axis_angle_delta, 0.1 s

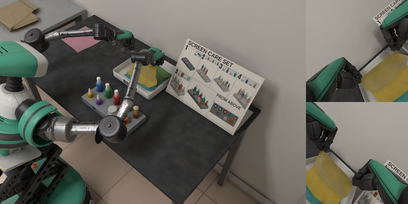R 707 -328 161, 29 8 -95, 94 15 30, 0, tips 14 41 126, 21 49 125, 3 49 126, -12 47 122, -28 49 109. L 722 -163 162, 28 -12 -95, -92 25 -30, 0, tips 14 -42 125, 22 -52 126, 4 -50 126, -13 -46 122, -28 -49 109. Base. Camera -169 -1016 1124, 52 41 -75, 63 -78 1

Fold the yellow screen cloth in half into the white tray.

right position: 0.0 -0.1 -0.1; thumb: 0.2 1.6 -0.5; index: -0.1 -0.8 -0.3; middle: 0.1 -0.4 -0.2; ring: 0.0 0.0 0.0; little: 0.0 0.0 0.0
left position: 0.2 0.1 -0.1; gripper: 0.0; thumb: 0.2 -1.2 -0.4; index: -0.2 1.0 -0.4; middle: 0.0 0.5 -0.3; ring: 0.0 0.0 0.0; little: 0.0 0.0 0.0
base: 0.0 0.0 0.0
